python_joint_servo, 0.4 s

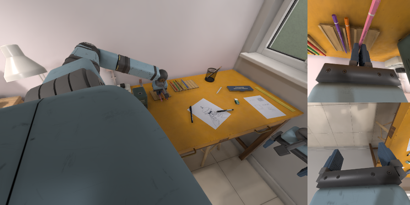R joints 81 9 -90 83 -98 87 -105, 588 52 182, 0 0 -100, 0 100 0, 94. L joints 12 84 -39 95 60 -66 97, 449 713 50, 7 32 -95, -98 20 0, 6. Torso joints 275. Camera 104 75 602, 32 67 -67, 90 -43 0
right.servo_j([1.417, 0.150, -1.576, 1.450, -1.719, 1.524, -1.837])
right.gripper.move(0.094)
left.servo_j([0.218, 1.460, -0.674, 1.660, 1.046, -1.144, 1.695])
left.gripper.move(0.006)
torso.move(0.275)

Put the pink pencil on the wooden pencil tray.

left.servo_j([0.287, 1.428, -0.724, 1.554, 1.062, -1.160, 1.708])
left.gripper.move(0.000)
